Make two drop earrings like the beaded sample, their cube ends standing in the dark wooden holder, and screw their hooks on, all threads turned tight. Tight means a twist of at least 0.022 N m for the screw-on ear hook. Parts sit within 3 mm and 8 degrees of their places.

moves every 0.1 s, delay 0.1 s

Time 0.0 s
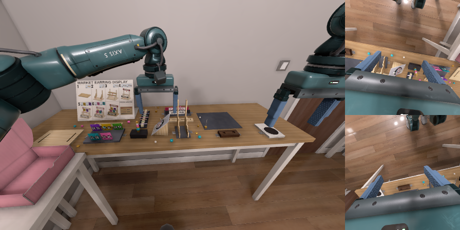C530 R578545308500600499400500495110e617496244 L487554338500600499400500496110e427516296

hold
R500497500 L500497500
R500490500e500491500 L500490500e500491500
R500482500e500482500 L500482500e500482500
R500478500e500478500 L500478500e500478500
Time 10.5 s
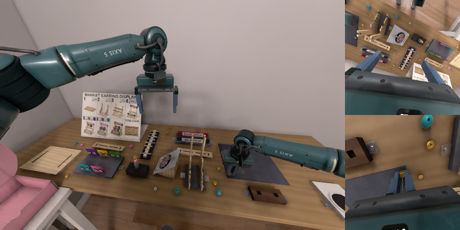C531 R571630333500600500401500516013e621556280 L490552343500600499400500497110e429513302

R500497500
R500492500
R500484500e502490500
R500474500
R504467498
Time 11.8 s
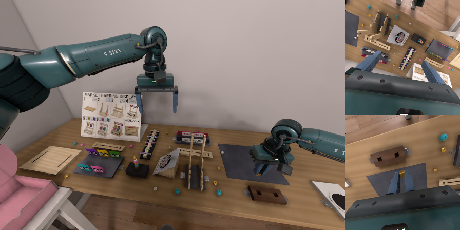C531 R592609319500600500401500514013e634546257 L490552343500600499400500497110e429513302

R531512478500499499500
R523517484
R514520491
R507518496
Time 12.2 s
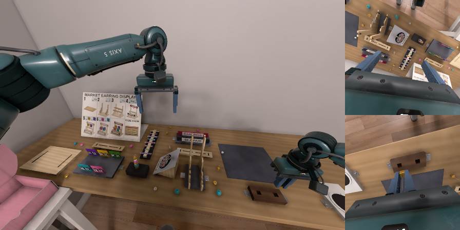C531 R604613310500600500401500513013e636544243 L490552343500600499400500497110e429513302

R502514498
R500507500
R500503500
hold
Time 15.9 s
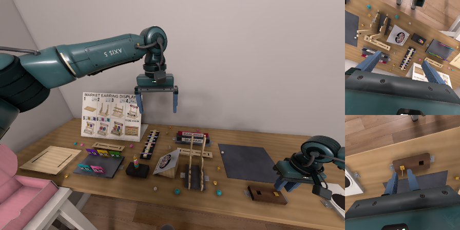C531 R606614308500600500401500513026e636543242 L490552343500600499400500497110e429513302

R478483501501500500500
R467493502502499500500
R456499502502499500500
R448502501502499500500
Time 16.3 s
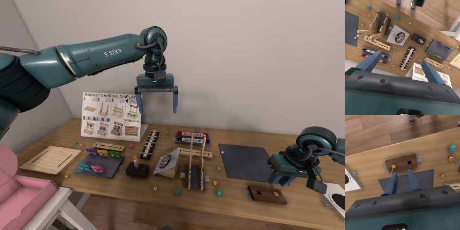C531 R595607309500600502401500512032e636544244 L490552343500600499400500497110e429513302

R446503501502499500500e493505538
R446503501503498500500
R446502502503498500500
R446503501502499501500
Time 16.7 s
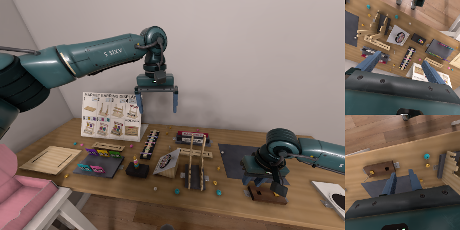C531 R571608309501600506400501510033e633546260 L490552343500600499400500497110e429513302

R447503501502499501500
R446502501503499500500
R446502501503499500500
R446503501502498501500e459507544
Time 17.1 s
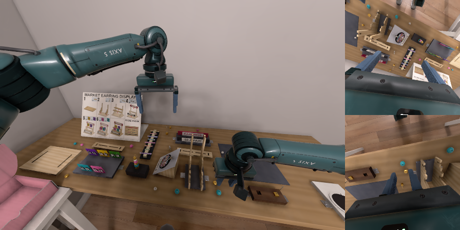C531 R548609310502599510400501508033e621551281 L490552343500600499400500497110e429513302

R447503501502498501500
R447502502503499500500
R447503501503499500500
R451506501503498501500
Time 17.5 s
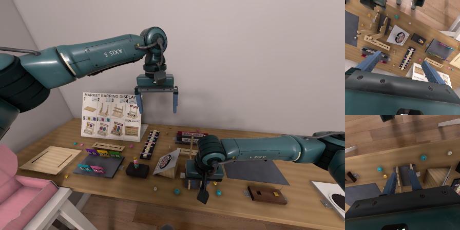C531 R524611311501599514400500506033e602555300 L490552343500600499400500497110e429513302

R459512500
R469518500502499500500
R481523500
R491522500
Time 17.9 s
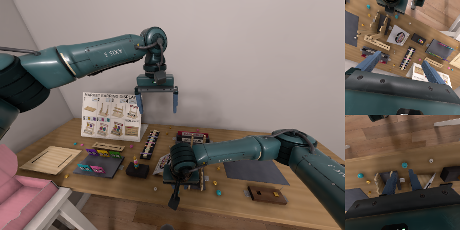C531 R508617311501599517400501504033e584559308 L490552343500600499400500497110e429513302

R498515500
R500508500
hold
hold
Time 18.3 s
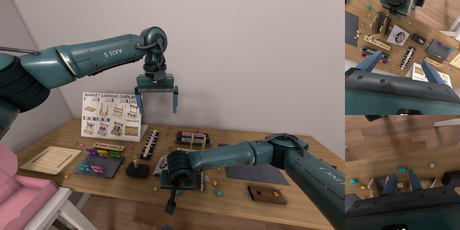C531 R507623311501599517400500504033e581563308 L490552343500600499400500497110e429513302

hold
R501505503
R502511505
R502516506
R501518506
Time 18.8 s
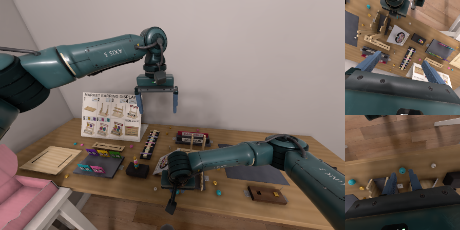C531 R507625312501598517400500504033e581564307 L490552343500600499400500497110e429513302

R501515505
R500510502
R500505501
hold
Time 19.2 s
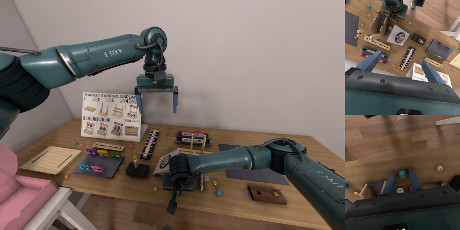C531 R508631314501599517400500504033e581566306 L490552343500600499400500497110e429513302

hold
R499500500
R499500500500500501482
hold
hold
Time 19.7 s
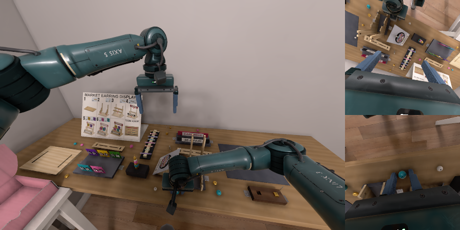C531 R507632314500599517400500504029e581567306 L490552343500600499400500497110e429513302

hold
R500499500
R500494500
R500488500
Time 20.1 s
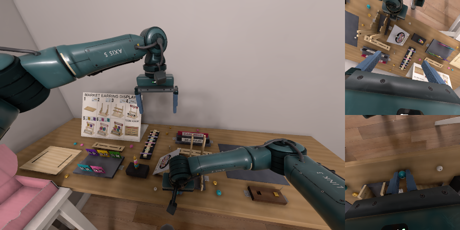C531 R507632314500599517400499504018e582567306 L490552343500600499400500497110e429513302

R501477501
R503468500
R510463500
R519464499499501499500
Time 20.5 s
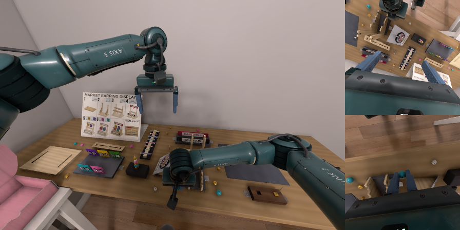C531 R508622314500598517400499504018e583562307 L490552343500600499400500497110e429513302

R531472499499504499500
R541482498500505500500
R549490498500505500500
R552495498500506500500
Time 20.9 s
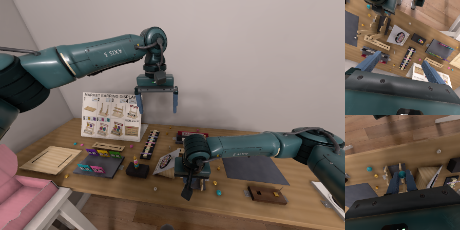C531 R521610314501599517400499509018e596555303 L490552343500600499400500497110e429514302

R552497498500506499500
R552497497500505499500
R552497498500505499500
R552497498500505500500
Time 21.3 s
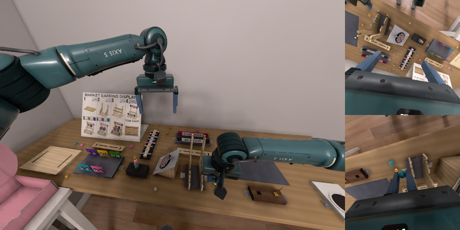C531 R544608313502599517401500517018e616551288 L490552343500600499400500497110e429514302

R552497498500505500500
R553496498500506499500
R552496497499506499500
R552497497499505499500
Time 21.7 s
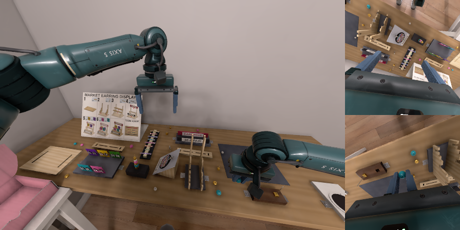C531 R566606312504599517403499525018e630548266 L490552343500600499400500497110e429514302

R552497498500505500500
R552497498500505500500
R549497498500505499500
R544497498500505499500
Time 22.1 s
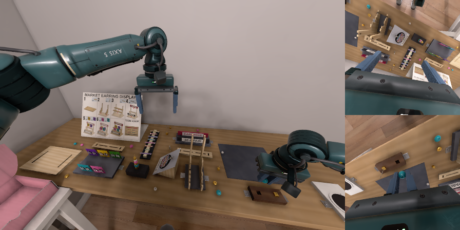C531 R589605310505599516405499532018e636544245 L490552343500600499400500497110e429514302

R536501498500504499500
R527505498500503499500
R516507499
R507507500
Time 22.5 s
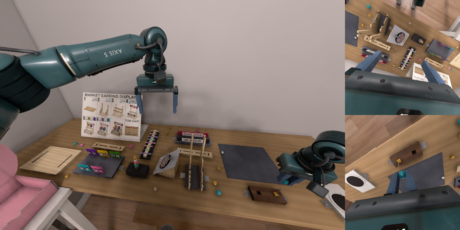C531 R605605309506599515407500538018e637541235 L490552343500600499400500497110e429514302

hold
hold
R499500500
hold
R500501500
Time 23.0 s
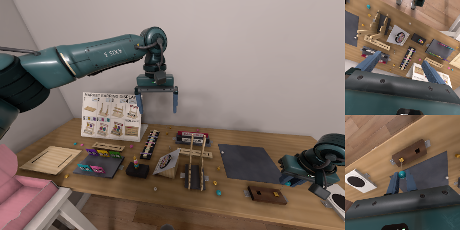C531 R607607309507599515408500538018e637541235 L490552343500600499400500497110e429513302

R500502500
R500504500
R499505499
R499505499
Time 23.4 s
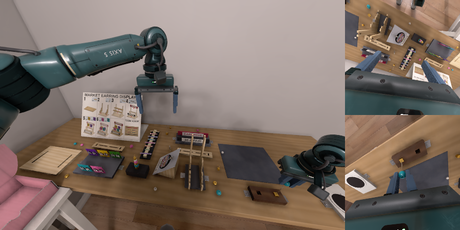C531 R607608309507599515408500538018e637541235 L490552343500600499400500497110e429513302

R500505500
R500505500
R500505500
R500505500
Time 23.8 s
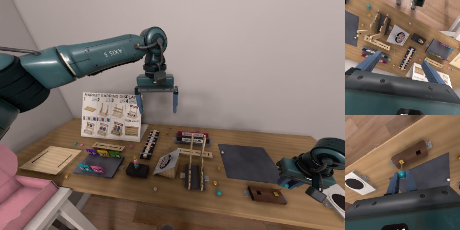C531 R606611309507599515408500538018e637541235 L490552343500600499400500497110e429513302

R500505500
R500505500
hold
hold
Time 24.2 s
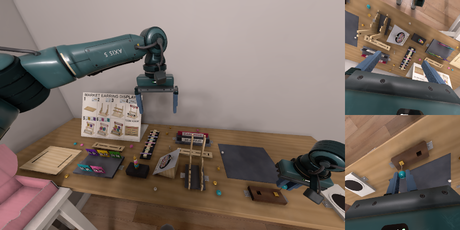C531 R606613309507599515408500538018e637542236 L490552343500600499400500497110e429513302

hold
R500504500
R500509500
R500516500
R500521500
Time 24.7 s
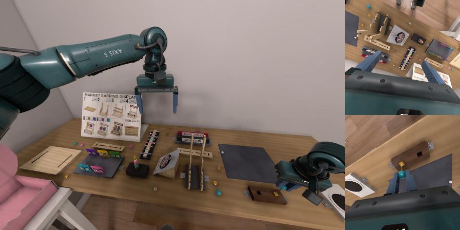C531 R606615309507599515408500538018e637542236 L490552343500600499400500497110e429513302

R500522500
R500518499
R500512499
R500508500
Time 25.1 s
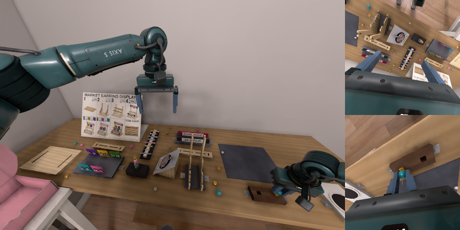C531 R606623309507599515408500538018e637543239 L490552343500600499400500497110e429513302

R499504500500500501500
hold
R500500500
hold
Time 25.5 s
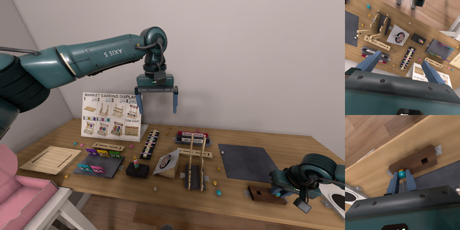C531 R606626309506599515408500538018e636543239 L490552343500600499400500497110e429513302

R500500500500500500513
hold
hold
hold
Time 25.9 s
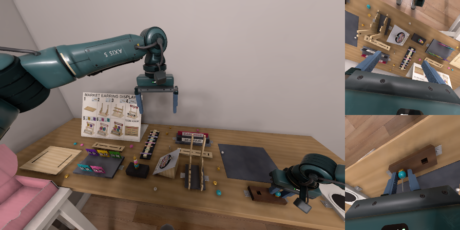C531 R606626309506599515408500538031e637543239 L490552343500600499400500497110e429513302

R500499500 L499500500500500500460
R500495500 L495503499500499500460
R500489500 L489506498500499500460
R500480500 L478512498500498500460
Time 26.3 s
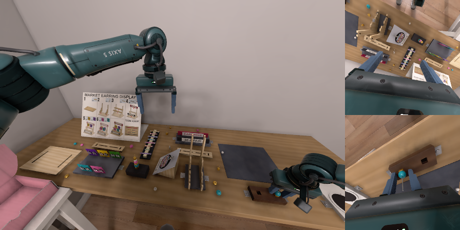C531 R606625309506599515408500538031e636543239 L489553343500600499400500496097e428514302

R500470500e500498491 L468517496500496500460
R499461501e501499489 L459522495500495500460
R499454501e501499491 L454524494500495500461
R498452501e501499495 L453525494500495500500
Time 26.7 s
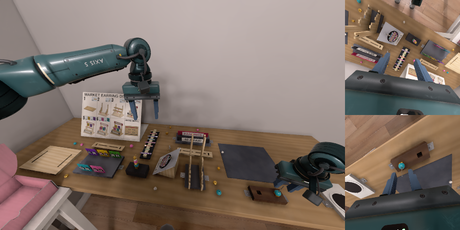C531 R606612309506599516408499538031e637542235 L476559342500600500400500491061e415518299

R496452502e500500501 L453525494500495500500
R493452503 L452526494500495500500
R490453503 L453526494500495500500
R488454503497501501500 L453525495500495500500
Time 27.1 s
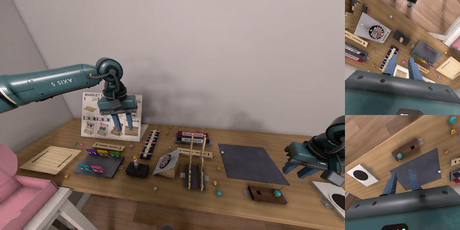C531 R605591310506599516407499538031e637542235 L455571339500600500401500484031e397525291

R486455503493501503500 L452525494499494501500
R483460503492500503500 L452525494499494501500e475510474
R482465503493500503500 L453526495500495500500
R484472502494500502500 L453525494500495500500
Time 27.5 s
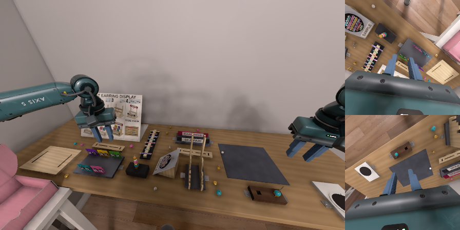C531 R598571311503600508408500538031e636541247 L434582337500600499403500475031e385531280

R487480502495500502500 L453525494500495500500
R491487502 L453525495500495500500
R494492501498500501500 L452525494500494501500
R497497500 L452525494501494501500
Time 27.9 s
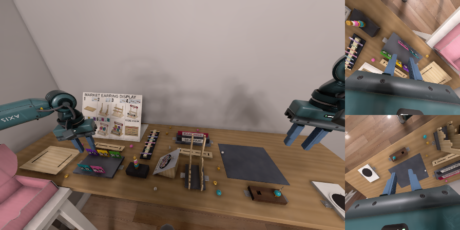C531 R593561311500600501408500538031e634539257 L413593334501600499405500468031e376537268

L453526494500495500500
L453526494500495500500
L455526495500495500500
L461529496500495500500
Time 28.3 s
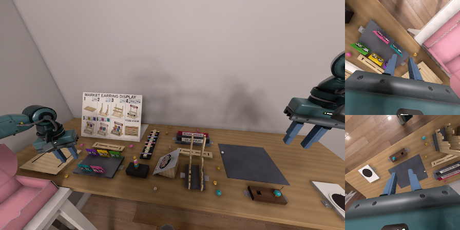C531 R592560311500600500407500538031e633539258 L392605332500600500408500460031e372541259

L468533496500496501500
L480532497e500505501
L490528499e501502502
L497519501
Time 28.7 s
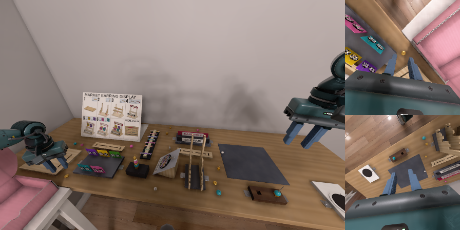C531 R592560311500600500407500538031e633539258 L378618330500600499411500455031e371544257

L499512500
L500505500
hold
hold
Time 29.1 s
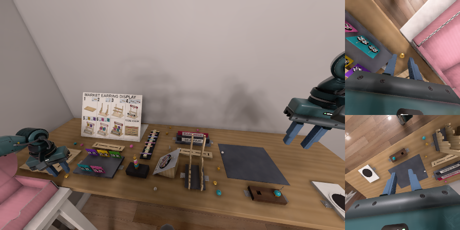C531 R592561311500600500407500538031e633539258 L377624330500600500411500455031e372545258

L500502500500503500500
L499505501500508500500
L499508501500512500500
L499509502500514500500
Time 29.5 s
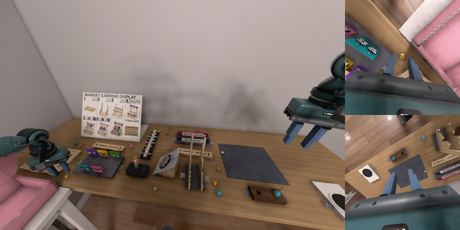C531 R592561311500600500407500538031e633539258 L377625330500600500408500460031e372546259

L499509502500515500500
L499509502500515500500
L499510501500511500500
L499510501500507500500
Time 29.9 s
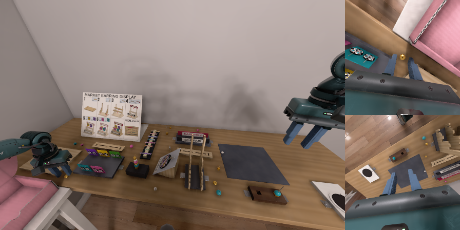C531 R592561311500600500407500538031e633539258 L377629331500600500402500482031e373547260

L500509501
L500507501
L500504501
hold
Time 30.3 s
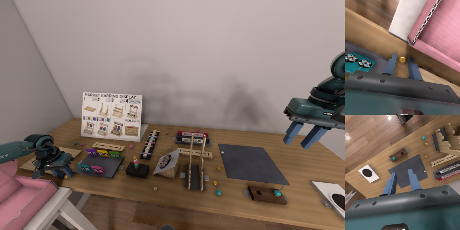C531 R592561311500600500407500538031e633539258 L376633331500600500401500488031e373548262

hold
hold
L500499500500500500482
hold
L500500500
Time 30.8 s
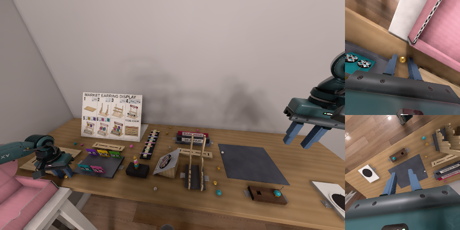C531 R592561311500600500407500538031e633539258 L376634331500600500401500488025e373549262

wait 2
L500500500500500500496
L500497500
L500492500
L500482500
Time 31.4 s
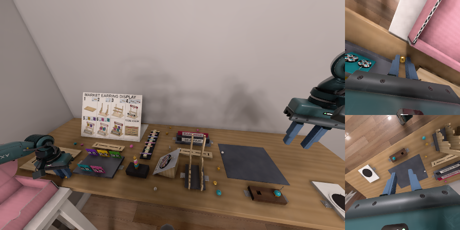C531 R592561311500600500407500538031e633539258 L376633331500600500401500488016e373548262

L501471500
L507462499
L515457498
L526458497
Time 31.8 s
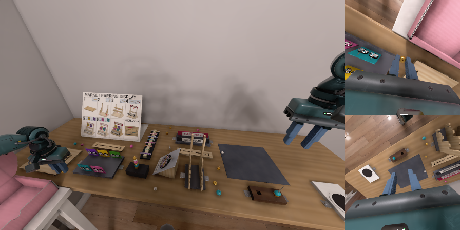C531 R592561311500600500407500538031e633539258 L378621331500600500401500488016e372545259

L536466496
L542474496e502490502
L543480497500499499500
L539484497
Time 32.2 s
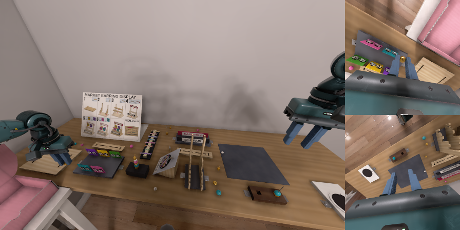C531 R592561311500600500407500538031e633539258 L390607330499600500401499488016e371541258

L530489497
L522492498
L514495499
L508497499
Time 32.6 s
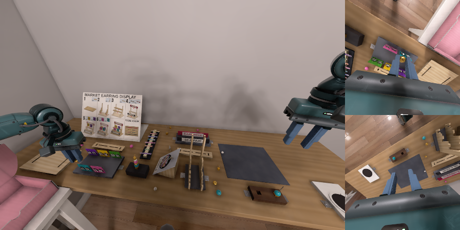C531 R592561311500600500407500538031e633539258 L406600328500600500401500487016e372539261

hold
hold
hold
B500499497
B502496489
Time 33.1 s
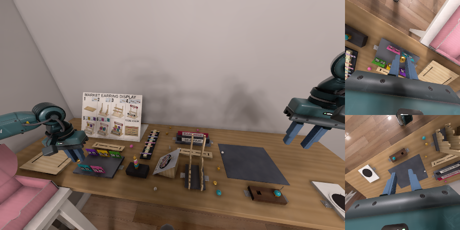C531 R592561311500600500407500538031e633539258 L408599328500600500401500487016e373539261

B506491476
L501500501 B509486463
B511481452
B513478444
